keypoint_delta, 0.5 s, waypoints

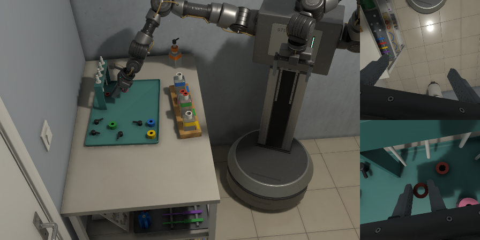R -377 1231 1434, -59 80 -8, -12 1 99, 27. L 385 891 1114, 0 100 0, 94 0 -35, 110. Base. Camera 1289, -3 71 71, 100 4 0

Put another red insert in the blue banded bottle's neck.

R637433487519515602548514544 L501500500499500499499500499 B500500500
